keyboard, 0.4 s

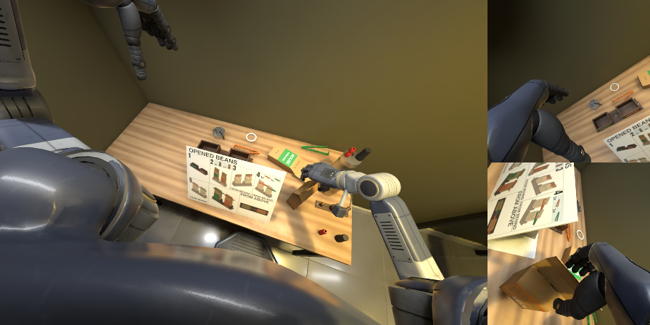R 267 591 239, 12 99 12, -73 1 68, 55, tips 15 12 124, 21 82 126, 4 82 125, -12 83 122, -28 84 109. L -181 190 360, 0 100 0, -30 0 -95, 96, tips 15 12 123, 21 -106 124, 4 -106 125, -12 -107 122, -28 -104 102. Base. Head 17 61. Camera 1620, 0 87 49, 100 0 0

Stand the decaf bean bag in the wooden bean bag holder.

R> f11
